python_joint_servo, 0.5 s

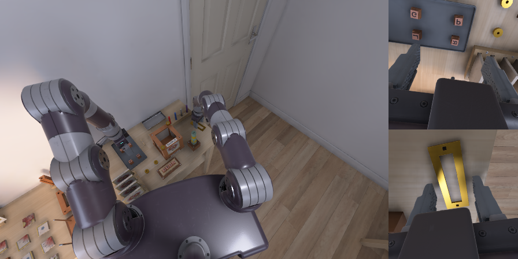R joints 3 87 3 49 -1 41 -39, 579 -215 27, -1 -1 -100, 59 -80 0, 56. L joints 6 58 -15 117 0 19 -71, 453 231 172, 0 0 -100, -90 -43 0, 94. Torso joints 841. Base. Camera 11 -19 902, 51 -15 -85, -28 -96 0
right.servo_j([0.047, 1.524, 0.051, 0.862, -0.010, 0.712, -0.675])
right.gripper.move(0.056)
left.servo_j([0.109, 1.013, -0.262, 2.049, 0.001, 0.339, -1.241])
left.gripper.move(0.094)
torso.move(0.841)
base.move(0.000, 0.000, 0.000)

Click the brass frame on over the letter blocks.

right.servo_j([0.041, 1.577, 0.041, 0.813, -0.014, 0.710, -0.672])
right.gripper.move(0.053)
